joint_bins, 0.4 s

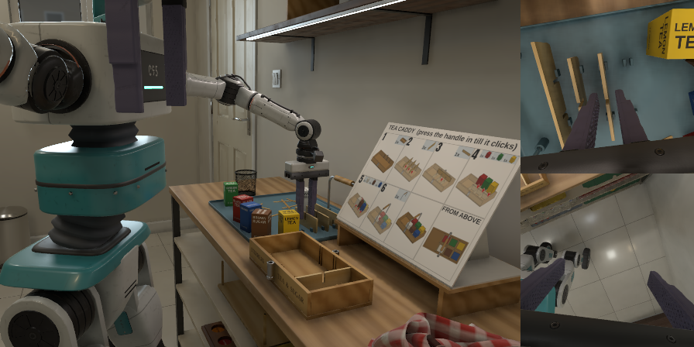R joints 165 74 -125 117 125 -115 45, 288 -359 417, 0 0 -100, 0 -100 0, 128. L joints 82 64 -104 89 87 -68 -35, 459 408 45, 0 0 -100, -87 -50 0, 26. Torso joints 399. Base. Camera 454 -798 432, -11 97 -21, 99 11 1

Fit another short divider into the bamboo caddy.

128 128 128 128 128 128 128 255 128 128 128 128 128 128 128 0 128 128 128 128
